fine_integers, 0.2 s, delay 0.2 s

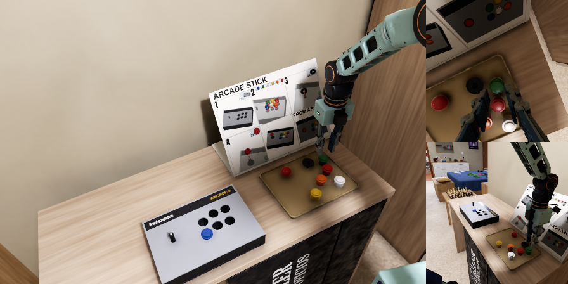R 559 33 85, -1 0 -100, 6 -100 0, 30. Base. Camera -114 461 817, 74 -6 -67, -17 -98 -10
55933,3263,8466,-31364,-948,188,2990,0,0,0

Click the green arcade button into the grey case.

55971,3240,8062,-31399,-973,111,2990,0,3,0
